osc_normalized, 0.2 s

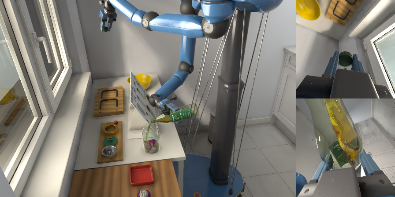R 235 188 217, -43 90 7, -17 -1 -99, 71. L 593 -367 567, 32 -37 -87, 89 42 15, 35. Base. Camera 444 1197 925, -5 -86 -50, -99 10 -6

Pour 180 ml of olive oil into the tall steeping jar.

[0.001, 0.000, 0.007, 0.000, 0.011, 0.000, -0.40, 0.000, 0.000, 0.000, 0.000, 0.000, 0.000, 0.45, 0.000, 0.000, 0.000]
